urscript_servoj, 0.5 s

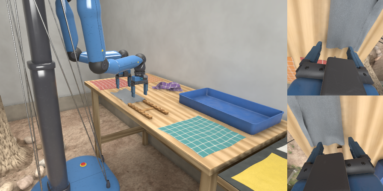R joints -18 0 94 0 -95 -72, 417 -106 46, -1 0 -100, 100 0 -1, 82. L joints -17 -1 95 0 -94 -73, 416 112 46, 0 1 -100, -100 1 0, 82. Torso joints 781. Base. Camera -265 -1200 478, 52 79 -32, 84 -54 1
servoj([-0.3153, -0.0027, 1.6483, -0.0007, -1.6519, -1.2592]) # right
rq_move(33) # right
servoj([-0.3032, -0.0138, 1.6605, -0.0064, -1.6445, -1.2739]) # left
rq_move(33) # left
set_torso([0.781])
set_base([0.000, 0.000, 0.0000])

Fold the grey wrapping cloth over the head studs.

servoj([-0.3180, -0.0002, 1.6204, -0.0007, -1.6263, -1.2564]) # right
servoj([-0.3029, -0.0123, 1.6352, -0.0064, -1.6198, -1.2742]) # left
